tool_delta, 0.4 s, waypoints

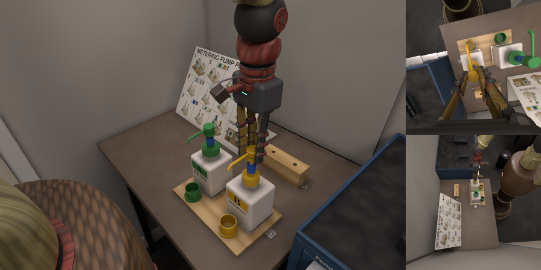R 83 378 445, 0 100 0, -49 0 87, 28. Base. Camera 610, -5 59 80, 100 8 0

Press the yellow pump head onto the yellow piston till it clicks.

R501499513500500500490 B500500500
